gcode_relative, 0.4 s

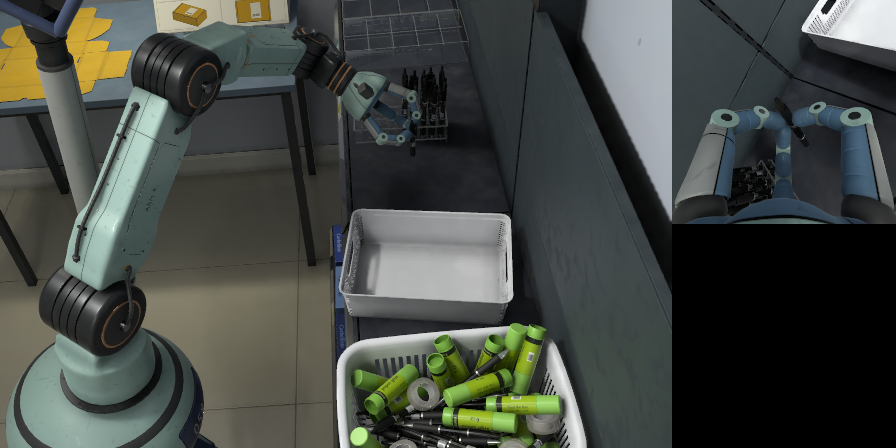R 497 390 144, 79 -35 -49, -55 -6 -84, 6, tips 0 -7 132, 15 10 132, -8 3 130. Base. Camera 434 -744 1012, -7 72 -69, 100 1 -8

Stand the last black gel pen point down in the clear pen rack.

G91 G1 X-17.9 Y68.6 Z11.0 A-14.3 B-17.6 C30.0 S0.0
